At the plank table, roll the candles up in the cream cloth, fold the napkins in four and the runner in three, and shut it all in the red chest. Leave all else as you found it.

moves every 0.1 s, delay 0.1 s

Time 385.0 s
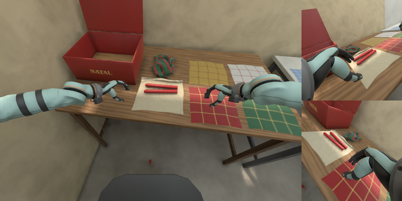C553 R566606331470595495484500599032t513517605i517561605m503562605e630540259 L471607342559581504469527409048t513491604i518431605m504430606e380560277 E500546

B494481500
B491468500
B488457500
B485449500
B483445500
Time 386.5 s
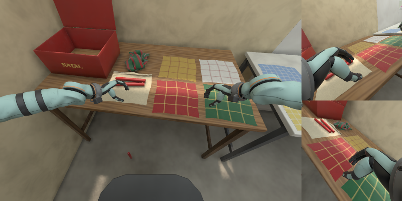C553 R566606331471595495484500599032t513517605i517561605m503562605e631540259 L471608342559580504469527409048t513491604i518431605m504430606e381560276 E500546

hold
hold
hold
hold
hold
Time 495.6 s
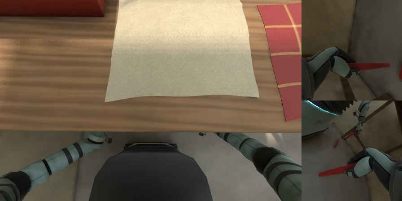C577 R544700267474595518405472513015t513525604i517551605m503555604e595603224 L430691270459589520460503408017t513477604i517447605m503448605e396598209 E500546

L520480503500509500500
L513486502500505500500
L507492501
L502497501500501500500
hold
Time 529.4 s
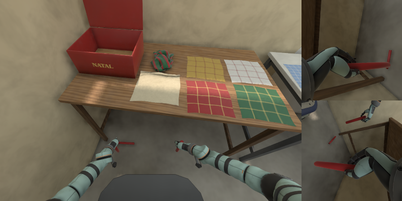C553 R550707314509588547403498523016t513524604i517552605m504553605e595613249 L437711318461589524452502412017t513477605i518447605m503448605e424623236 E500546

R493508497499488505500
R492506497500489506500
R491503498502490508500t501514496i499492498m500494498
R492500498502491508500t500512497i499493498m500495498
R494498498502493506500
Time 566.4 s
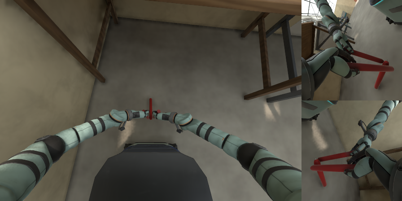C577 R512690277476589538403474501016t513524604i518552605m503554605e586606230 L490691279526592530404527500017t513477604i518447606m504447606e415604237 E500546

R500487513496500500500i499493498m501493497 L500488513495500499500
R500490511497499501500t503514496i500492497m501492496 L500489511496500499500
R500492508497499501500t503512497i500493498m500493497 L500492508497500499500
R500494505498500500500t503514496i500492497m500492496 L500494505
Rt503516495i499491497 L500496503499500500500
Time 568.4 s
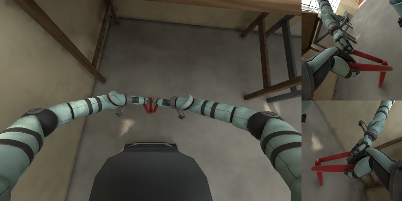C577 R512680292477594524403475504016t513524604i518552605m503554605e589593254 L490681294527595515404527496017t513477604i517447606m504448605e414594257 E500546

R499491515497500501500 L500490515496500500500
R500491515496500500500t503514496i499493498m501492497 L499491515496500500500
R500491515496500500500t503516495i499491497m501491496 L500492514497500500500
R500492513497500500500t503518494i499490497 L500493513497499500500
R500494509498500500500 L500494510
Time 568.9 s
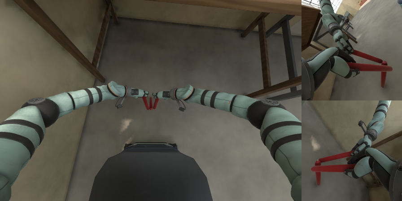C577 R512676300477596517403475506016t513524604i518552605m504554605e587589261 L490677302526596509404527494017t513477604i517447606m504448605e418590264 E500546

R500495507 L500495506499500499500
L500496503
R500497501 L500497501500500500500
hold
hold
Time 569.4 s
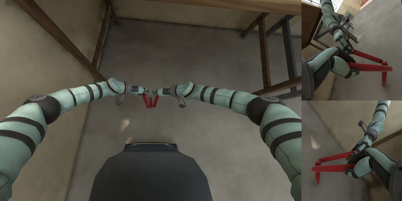C577 R512676302477596516403475506016t513525604i518552605m504554605e586588262 L490676304526596508404527494017t513477604i517447606m504448605e419589265 E500546

hold
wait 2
R500498498 L500498498 B501500500
R500498495 L500498496 B503500500
R499498493 L500498493 B506500500
R499498491t502514496i500492497 L500498491 B508500500
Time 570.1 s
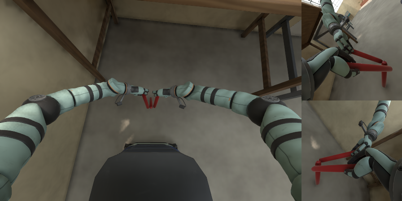C577 R512676300477596517403475506016t513525604i518552605m504554605e587588262 L490677302526596508404527494017t513477604i517447606m504448605e418589264 E500546

R500498489t502511497i500494498m500492496 L500498490 B510500500
R500498487 L500498488 B512500500
R500498487 L500498486 B513500500
R500498486499500501500t502512497 L500498485 B514500500
R500498485 L500497485 B515500500
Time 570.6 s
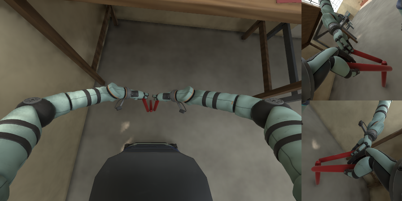C577 R512676294477596516403475506016t513524604i518552605m503554605e590588260 L489677295526596508404527493017t514477604i517447606m504448605e414589262 E500546

R500498484 L501498485 B515500500
R500498485 L501498485 B515500500
R499498486 L500497485 B514500500
R499498487 L500498486 B513500500
R500498488 L500498488t502486496i500511496 B512500500
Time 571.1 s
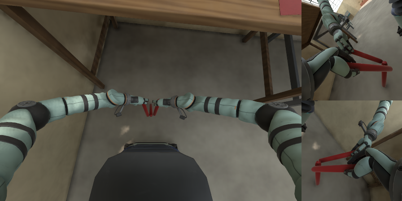C577 R512676286476596516403475506016t513524604i518552605m503554605e593589257 L490676287526596508404527494017t514477604i517447606m504448605e410589259 E500546

R500498489 L500498490 B510500500
R500498492t502514496i499493498 L500498492 B508500500
R500497494t502513497i499494498 L500497494 B506500500
Rt502514496 L500498496
R500498498t502515496i500493498
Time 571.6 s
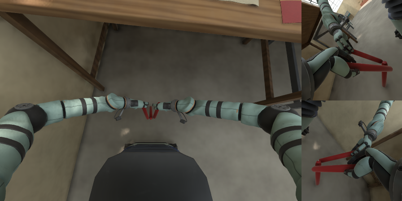C577 R512676282476596516403475506016t513524604i518552605m503554605e594589255 L489677283526596508404527493017t513477604i518447605m504448605e408589258 E500546

Rt502514496
Rt503516495i500492497
Rt503518494i499490496m500491496
hold
hold
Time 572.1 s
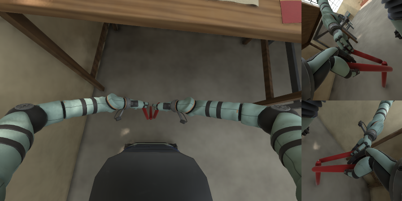C577 R512676282476596516403475506016t513524604i518552605m503554605e594589256 L490677284526596508404527494017t513477604i518447605m504448605e409590258 E500546

R500498500i499491497m501491496
R500497502 L500497502
R500497504499500500500 L499497505499500500500
R501496508497500500500 L499497508497500500500
R501495512497500501500t502512497i500494498m500493497 L499496511497500499500
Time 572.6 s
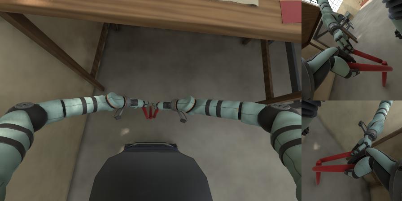C577 R512675284476596514403475507016t513524604i518552605m503554605e594588258 L489676286526596505404527493017t513477604i518447605m504448605e410589260 E500546

R500495514496500501500 L499495514496500499500
R500495517496500500500t502514496i500493498m501492497 L499495517495500500500
R501495518495500500500t502512497i499494498m501493497 L499496518495500500500
R500496518495501500500t502514496i499493498m501492497 L499496517496499500500
R500496516496500500500t502516495i499491497m500491496 L499496516497499500500
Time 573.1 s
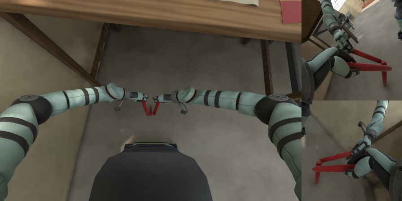C577 R512674293476597505403475509016t513524604i518552605m504554605e589585264 L489675295527596497404526491017t513477604i518447605m504448605e414586265 E500546

R500497513497500500500t503518494i500490497 L500497513497500500500
R500498509 L500497509498500500500
R500497506499500500500 L499498506499500500500
L500498503499500500500
R500498500t502512497i499494498m501493497
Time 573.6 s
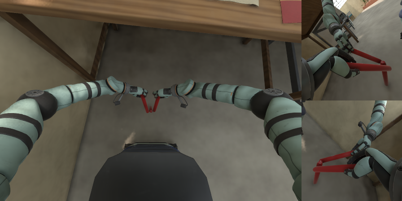C577 R513673298476597501403476510015t513525604i519552605m503554605e586584266 L489675300527596493404526490017t513477604i518447605m504448605e418586267 E500546

hold
hold
hold
R501498498 L499498499
hold
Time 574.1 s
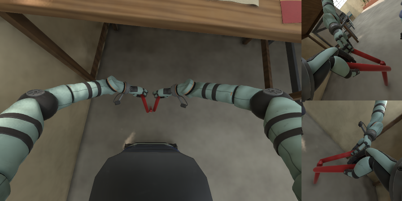C577 R513674297476597501403476510016t513524604i518552605m504554605e586584266 L488675300526596493404526490017t513477604i518447605m504448605e418586267 E500546

R501498498 L499497500
hold
hold
L500498499
hold
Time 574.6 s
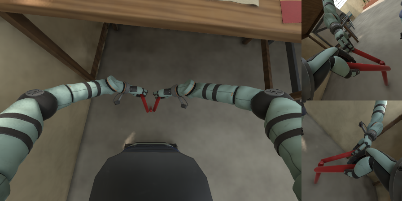C577 R513674297476597501403476510016t513524604i518552605m504554605e587584266 L488675300526596493404526490017t513477604i518447605m504448605e418586267 E500546

hold
R500498498 L500498498
R500498496 L500498496 B503500500
R500498493 L500498493 B506500500
R500498491 L500498491 B509500500
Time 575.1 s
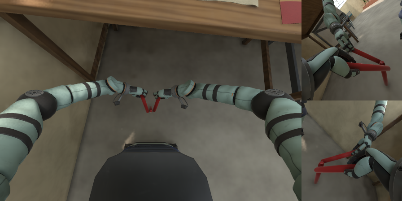C577 R513674296476597502403476510016t513524604i518552605m504554605e587584266 L488675299526596493404526490017t513477604i518447605m504448605e417586267 E500546

R500498489 L500498489 B511500500
R500498488 L500498487 B513500500
R500498486 L500498486 B513500500
R500498486 L500498486 B513500500
R500498486 L500498487 B513500500
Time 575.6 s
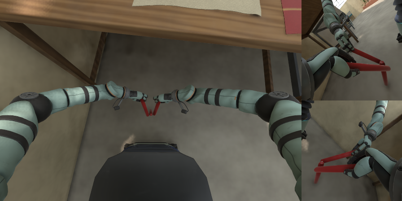C577 R513674289476597502403476510016t513524604i518552605m504554605e591584264 L488675291526596493404526490017t513477604i518447605m504448605e413586265 E500546

R500498488 L500498489 B512500500
R500498491 L500498490 B510500500
R500497493 L500497493 B507500500
R500498496 L500497496
hold
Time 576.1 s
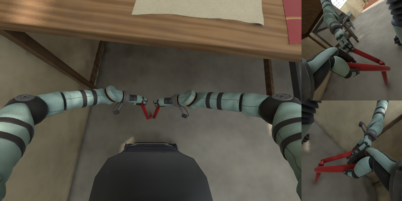C577 R513674284476597502403476510016t513524604i518552605m504554605e593584262 L488675287526596493404526490017t513477604i518447605m504448605e411586263 E500546

hold
hold
hold
R500498501 L500498501
R500498503 L499497503
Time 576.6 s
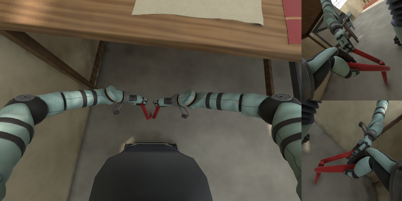C577 R513674285476597501403476510016t513524604i518552605m504554605e592584262 L488675288526596493404526490017t513477604i518447605m504448605e411586264 E500546

R501498505499500500500 L499497506499500500500
R501498507 L499498507
R501497507499500500500 L499498507499500500500
R501497508499500500500 L499498507498500500500
R500497508499500500500 L500498507
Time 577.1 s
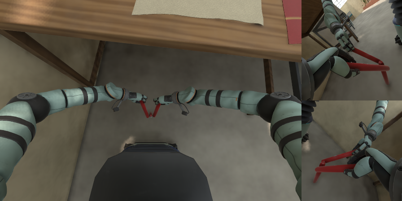C577 R514673289476597499403476510016t514524605i518552605m504554605e591584264 L487675291526596491404525489017t514477604i518447605m504448605e413585266 E500546

R500498507499500500500 L499498507499500500500
R501498505499500500500 L499498506
R500498503 L500498504
R500498502
Rt500513496 L500497500
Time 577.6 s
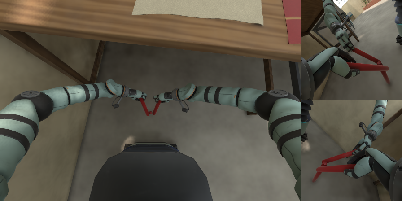C577 R514674291476597498403476510016t514524605i518552605m504553605e589583265 L487675294526596490404525489017t514477604i518447605m504448605e415585267 E500546

hold
hold
hold
hold
hold
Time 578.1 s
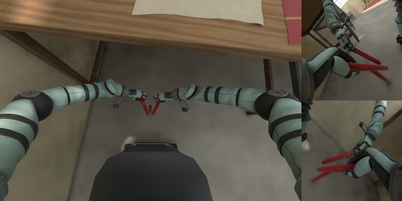C577 R514673291476597498403476510016t513524604i518552605m504553604e589583265 L487675295526596490404525489017t514477604i518447605m504449605e415585267 E500546

hold
hold
hold
hold
hold
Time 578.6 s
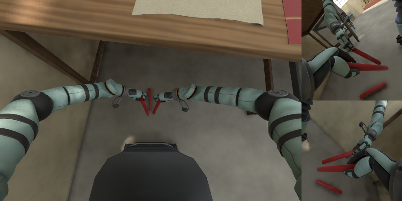C577 R514673291476597498403476510016t513524604i518552605m504553604e589583265 L487675295526596490404525489017t514477604i518447605m504449605e415585267 E500546

R500498498 L500499499500499500500
R503501494501500500500 L499502499501496501500
R506505490503500500500 L498504500503493503500
R507508487505500501500 L497507500505491504500
R508510485506500501500 L496509500506489504500
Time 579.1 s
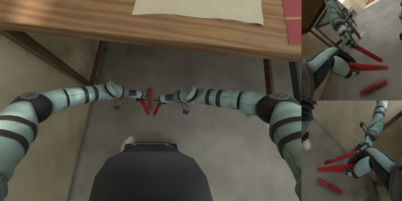C577 R516676288476597502403475509016t513524604i518552605m504553604e592586261 L486677295523597496404522481017t514477604i518447605m504449605e414587264 E500546

R510511483506499500500t500514496m500494498 L496510500505488504500
R510510483505499500500t500513496m500495498 L496510500506488505500
R510510483505500500500 L497510501506488505500
R510511483506500500500 L497510500506488504500
R509511483506500501500 L497510500506488504500
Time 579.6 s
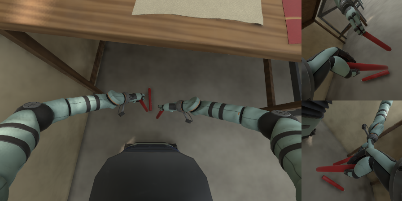C577 R521683279475596512403475506016t513524604i518552605m504554605e596593249 L484684296514598511410518461017t514477604i518447605m504449605e413592258 E500546

R509511483506500501500 L497510500506488505500
R509511484506500500500t501515495i499493497m500494497 L497511501506488505500
R509511483505499500500t501513496i499494498m500494498 L498511501506488505500
R509511483505499501500 L497510500507488505500
R509510483506500501500 L497510500507488504500
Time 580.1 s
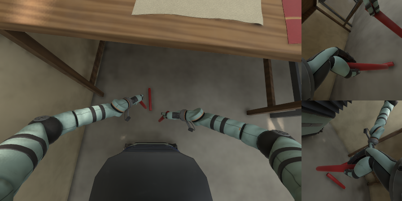C577 R526690270474594522404473502016t513524604i517552605m503554605e597599234 L482691297502597523419515443017t514477604i518447605m504449605e417600247 E500546

R510511483506500500500 L497511501506488504500
R509511484506500500500t501514496i500493498 L498511501506488505500
R509511484506500500500t501513497 L498510500506489505500
R509510484506500500500 L497510500506489505500e524509487
R507508487505500500500 L498508500505491504500t500485496m500504499
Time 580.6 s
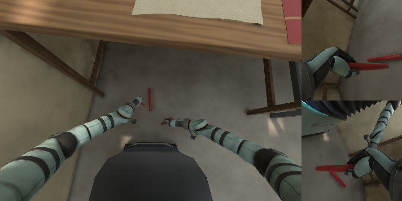C577 R531697262473591532404472498016t513524605i518552605m503554605e595604221 L480698299487594532432515428017t514477604i518447605m504449605e428608236 E500546

R505505491503500500500 L499504500503494502500
L499501500502497501500
R500499499
L500498499
hold
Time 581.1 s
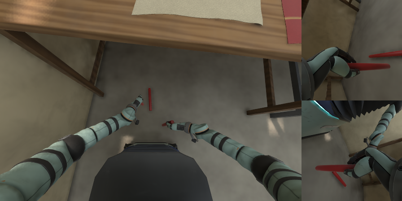C577 R532699260473590534404472498016t513524605i518552605m503554605e594604218 L479700299483592534436517425017t513477604i518447605m504448605e431609235 E500546

hold
hold
hold
R499499500
hold
R500498500
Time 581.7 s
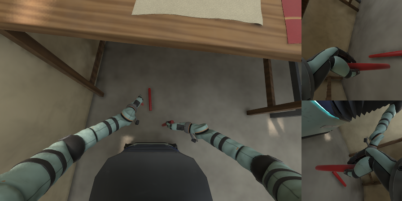C577 R532699260473590534404472498016t513524605i518552605m503554605e593605218 L479700299483592534436516425017t513477604i518447605m504448605e431609235 E500546

hold
hold
B503498500
B511490499
B522480497
B532472496
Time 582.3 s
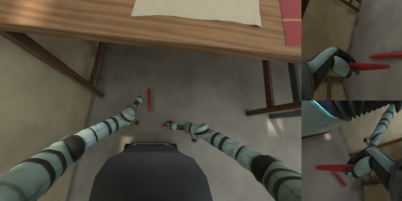C577 R533699261474590535404473498016t513524605i518552605m503554605e596605221 L480700300484592535436517425017t513477604i518447605m504448605e434609238 E500546

B539467496
B540465496
B538467496
B532472496
B523480497
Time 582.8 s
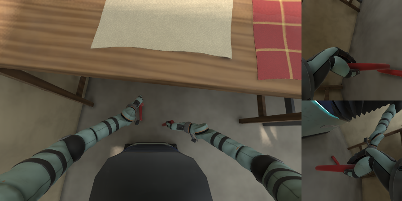C577 R532699260473590534404472498016t513524605i518552605m503554605e594604219 L479700298483592534436516425017t513477604i518447605m504448605e432609236 E500546

B512490499
hold
hold
hold
hold
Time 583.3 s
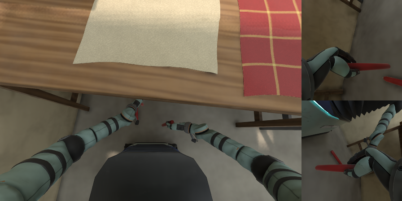C577 R533699260473590535404473498016t513524605i518552605m503554605e594605218 L479700299484592535436517425017t513477604i518447605m504448605e431609235 E500546

hold
hold
Rt500513496i499494498 L498504498
L496511497
L495515497500499500500
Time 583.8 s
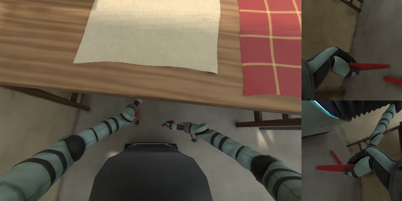C577 R532699260473590534404472498016t513524605i518552605m503554605e593605218 L478702298483592535436517425017t513477604i518447605m504448605e434609235 E500546

L493517497
L493513497
L493507499
L493502500
L492499500
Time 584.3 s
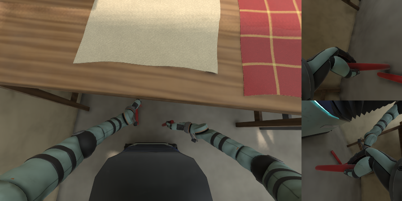C577 R532699260473590534404472498016t513524605i517552605m503554605e593604218 L475710297483592535436517425017t513477604i518447605m504448605e443608239 E500546

L490498500500501501500
L488497501499502501500
L487497501499503500500
L484497501500503500500
L483497500500503500500
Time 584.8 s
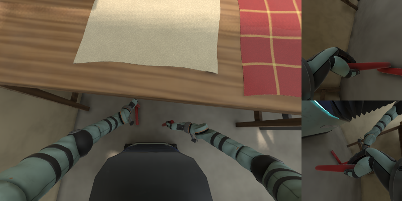C577 R532699260473590534404472498016t513524605i517552605m503554605e593605218 L469710298483592534434515427017t513477605i518448605m504448605e436608240 E500546

L483497499500503500500
L482497499500503500500
L482497498500503500500
L483497497499504500500
L483497496499504500500
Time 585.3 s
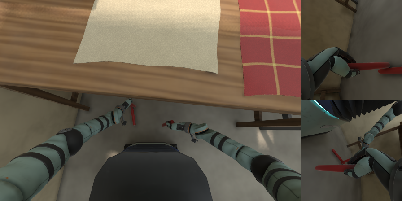C577 R532699260473590534404472498016t513524605i517552605m503554605e593605218 L459710298485593535430515431017t513478605i518448605m504449605e427606241 E500546

L483497496500503500500
L484498495500503501500
L489498496
L492497497500501500500
hold
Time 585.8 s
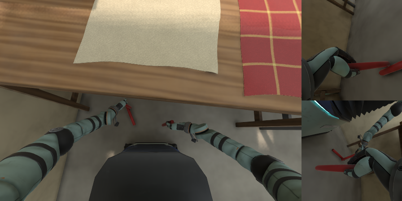C577 R532699260473590534404472498016t513524605i517552605m503554605e593605218 L451710296487593535426514434017t513478605i518448605m504449605e422605241 E500546

hold
hold
hold
L504498500503500505500
L506498500505500509500
L498498501503501507500
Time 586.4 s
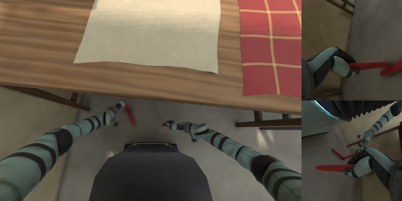C577 R532699260473590534404472498016t513524605i517552605m503554605e593605218 L451710296482591538425513435017t513478605i518448605m504449605e423606239 E500546

L488498502501502503500
L483497503500503501500
L481497503499504500500
L482498501499504500500
L483497498499503500500
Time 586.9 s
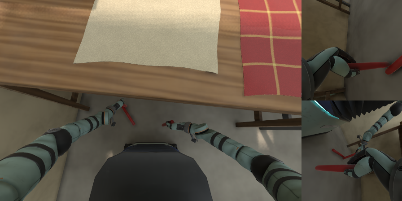C577 R532699260473590534404472498016t513524605i517552605m503554605e594605218 L444710298480590540421510439017t514478605i518448605m504449605e421604242 E500546

L485497494499503500500
L486498492499503500500
L487498492499504500500i499509497m500504497
L487497492499504501500
L491497493
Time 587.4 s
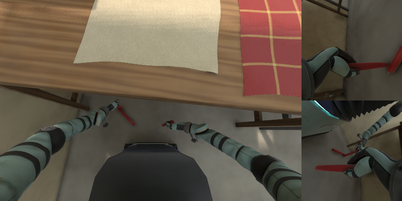C577 R532699260473590534404472498016t513524605i517552605m503554605e594605218 L436710294483590540417509445017t514478605i518448605m503449605e415602242 E500546

L494497495499501500500
L497498497
hold
hold
hold
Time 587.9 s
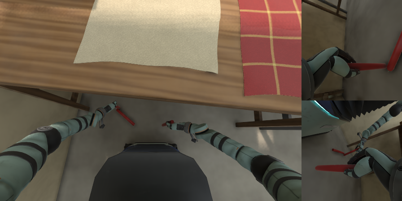C577 R532699260473590534404472498016t513524605i517552605m503554605e594605218 L433710293483591539416508446017t514477605i518447605m503449604e414602242 E500546

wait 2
B499500500
B496500501
B492500503
B490500504
B488500504
B487500505
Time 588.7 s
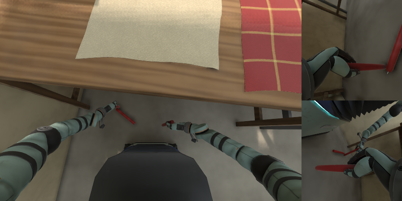C577 R532699260473590534404473498016t513524605i517552605m503554605e594605217 L433710293483591539416508446017t514477605i518447605m503449604e414602241 E500546

B486501505
Lt500484495m500503499 B486501505
B487500505
B489500504
B492500503
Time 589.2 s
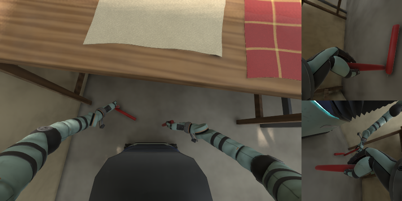C577 R533699260473590534404473498016t513524605i517552605m503554605e594605218 L433710293483591539416508446017t513477604i518447605m503448604e414602241 E500546

B494500502
hold
B498500501
B497500502
B494501503
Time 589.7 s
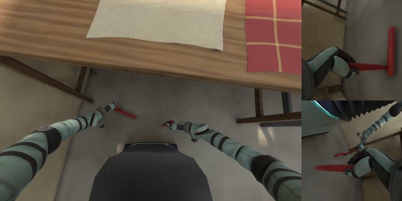C577 R532699260473590534404472498016t513524605i517552605m503554605e593604218 L433710293483591539416508446017t513477604i518447605m503448604e414602241 E500546

B491501504
B488501504
B487501505
B487501506
B487501506
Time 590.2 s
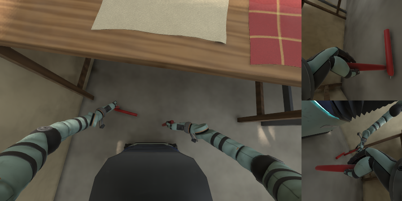C577 R532699260473590534404473498016t513524605i517552605m503554605e593605217 L433710293483591539416508446017t513477604i518447605m503448604e414602241 E500546

B488501505
B490501504
B492501503
B495501502
hold
